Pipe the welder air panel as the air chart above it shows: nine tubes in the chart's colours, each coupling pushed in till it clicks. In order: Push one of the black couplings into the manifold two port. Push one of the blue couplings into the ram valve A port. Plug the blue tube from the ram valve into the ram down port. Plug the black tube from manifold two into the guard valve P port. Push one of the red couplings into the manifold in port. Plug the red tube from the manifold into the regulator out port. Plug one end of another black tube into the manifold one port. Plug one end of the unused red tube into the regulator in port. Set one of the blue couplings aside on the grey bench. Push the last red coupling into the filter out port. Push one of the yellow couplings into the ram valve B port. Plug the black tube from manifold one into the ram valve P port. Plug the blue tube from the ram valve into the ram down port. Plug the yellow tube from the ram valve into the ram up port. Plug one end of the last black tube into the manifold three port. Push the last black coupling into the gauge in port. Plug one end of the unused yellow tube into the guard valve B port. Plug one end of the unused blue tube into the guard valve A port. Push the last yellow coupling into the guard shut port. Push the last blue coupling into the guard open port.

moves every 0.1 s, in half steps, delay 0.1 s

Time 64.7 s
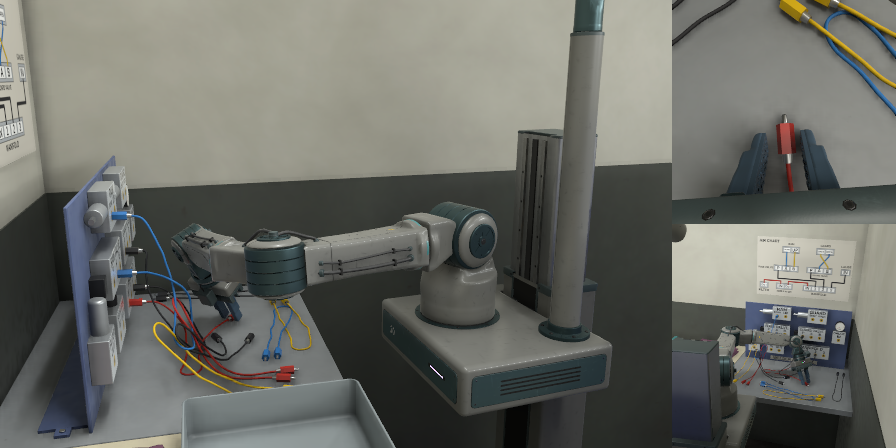C513 R439632595525587543586500450028e474573498

R500500500
R500500500500500500472
hold
hold
hold
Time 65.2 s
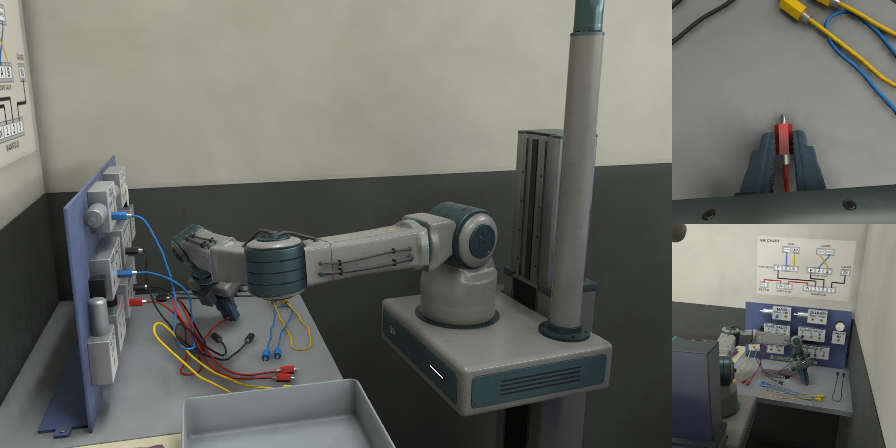C513 R439633594525587543586500450014e474573498

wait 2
R500496500
R500474500
R500448500
R500422500e502464499
